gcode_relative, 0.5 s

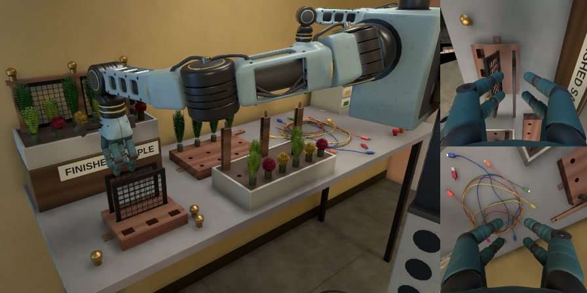R 483 -288 254, 0 0 -100, 64 77 0, 32, tips 19 -24 131, 19 24 131, -19 24 131, -19 -24 131. L 513 492 158, 0 -1 -100, 98 -19 0, 30, tips 19 24 131, 19 -23 131, -19 -23 131, -19 22 131. Base. Camera -190 871 552, 63 -66 -41, -73 -69 0

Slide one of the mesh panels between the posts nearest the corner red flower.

T1 G91 G1 X0.0 Y0.0 Z0.0 A0.0 B0.0 C0.0 S32.1
T2 G91 G1 X0.0 Y0.6 Z-12.3 A0.0 B0.0 C0.0 S30.2
